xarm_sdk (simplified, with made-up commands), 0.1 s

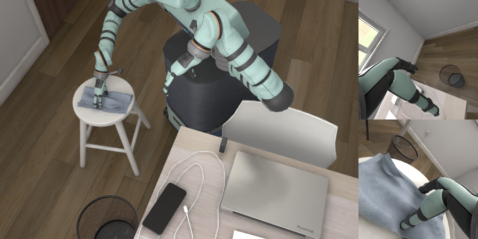R 547 -176 462, 1 0 -100, 82 57 0, 72, tips 12 -2 105, 18 81 107, 3 84 105. L 463 316 1010, 0 0 -100, -100 0 0, 81, tips 13 10 103, 18 -89 104, 3 -90 105. Camera 868 867 1846, -33 -45 -83, -81 59 0
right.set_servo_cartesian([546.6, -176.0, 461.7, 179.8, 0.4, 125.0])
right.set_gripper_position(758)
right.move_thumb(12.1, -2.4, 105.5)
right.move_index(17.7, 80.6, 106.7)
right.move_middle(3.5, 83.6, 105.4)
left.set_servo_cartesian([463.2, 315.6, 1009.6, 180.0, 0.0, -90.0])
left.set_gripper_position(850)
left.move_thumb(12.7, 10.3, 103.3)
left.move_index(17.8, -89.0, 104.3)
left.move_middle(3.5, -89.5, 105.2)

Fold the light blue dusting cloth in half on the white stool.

right.set_servo_cartesian([546.0, -176.5, 457.5, 180.1, 0.3, 125.1])
right.set_gripper_position(728)
right.move_thumb(13.2, -1.5, 105.4)
right.move_index(17.7, 82.5, 105.7)
right.move_middle(3.5, 82.2, 105.9)
left.set_servo_cartesian([463.8, 315.3, 1009.3, 180.0, 0.0, -90.0])
